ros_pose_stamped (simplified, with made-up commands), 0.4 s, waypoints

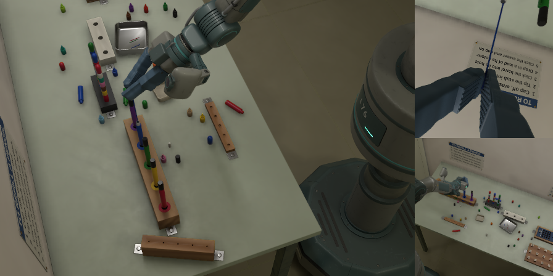R 748 -71 269, 82 8 -56, -10 100 0, 2. Base. Camera 755 701 1217, -13 -54 -83, -97 24 -1
pose: {position: {x: 0.7476, y: -0.0715, z: 0.2692}, orientation: {x: -0.043, y: 0.883, z: 0.021, w: 0.466}}
gripper: {position: 0.0020}
base: {forward: 0.0000, left: 0.0000, turn_left: 0.000}

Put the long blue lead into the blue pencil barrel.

pose: {position: {x: 0.7479, y: -0.0719, z: 0.2604}, orientation: {x: -0.044, y: 0.883, z: 0.021, w: 0.466}}
gripper: {position: 0.0000}
base: {forward: 0.0001, left: -0.0001, turn_left: 0.000}
